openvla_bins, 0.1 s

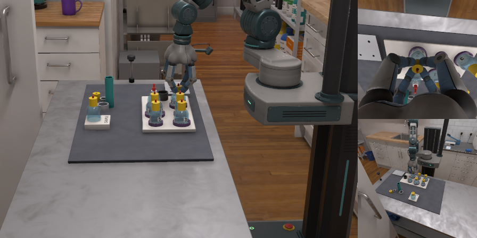R -2 -109 1986, -7 92 38, -59 27 -76, 18, tips 0 -19 156, 19 0 156, 0 19 156, -18 0 156. Camera 743, 2 -93 -38

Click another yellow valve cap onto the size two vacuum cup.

128 126 127 128 128 128 6 128 128 128 128 128 128 128 128 128 128 128 128
